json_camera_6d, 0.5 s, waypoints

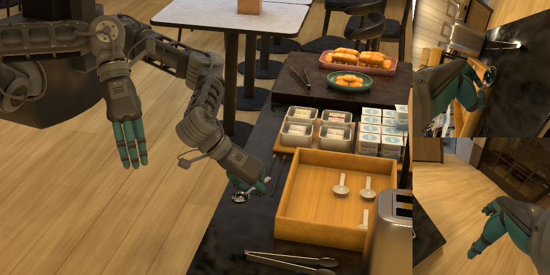R -133 17 1303, 15 87 46, 18 44 -88, 96, tips 15 -12 123, 21 106 124, 4 106 125, -13 107 122. L 113 134 1603, 30 63 71, -82 -22 54, 4, tips 17 -31 106, 19 -54 108, 6 -45 64, -10 -42 58. Base. Camera 903, 2 -90 -43
{"right": {"position": [-0.133, 0.017, 1.303], "rotation": [0.973, -0.211, 0.092, 0.178, 0.436, -0.882], "gripper": 0.096, "thumb": [0.015, -0.012, 0.123], "index": [0.021, 0.106, 0.124], "middle": [0.004, 0.106, 0.125], "ring": [-0.013, 0.107, 0.122]}, "left": {"position": [0.113, 0.134, 1.603], "rotation": [-0.496, 0.743, -0.450, -0.816, -0.220, 0.535], "gripper": 0.004, "thumb": [0.017, -0.031, 0.106], "index": [0.019, -0.054, 0.108], "middle": [0.006, -0.045, 0.064], "ring": [-0.010, -0.042, 0.058]}, "base": [0.000, 0.000, 0.000]}

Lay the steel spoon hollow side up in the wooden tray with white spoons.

{"right": {"position": [-0.133, 0.017, 1.303], "rotation": [0.973, -0.212, 0.092, 0.178, 0.436, -0.882], "gripper": 0.096, "thumb": [0.015, -0.012, 0.123], "index": [0.021, 0.106, 0.124], "middle": [0.004, 0.106, 0.125], "ring": [-0.013, 0.107, 0.122]}, "left": {"position": [0.154, 0.119, 1.611], "rotation": [-0.585, 0.712, -0.388, -0.730, -0.253, 0.635], "gripper": 0.000, "thumb": [0.017, -0.032, 0.105], "index": [0.020, -0.049, 0.105], "middle": [0.006, -0.045, 0.065], "ring": [-0.010, -0.041, 0.058]}, "base": [0.000, 0.000, 0.000]}
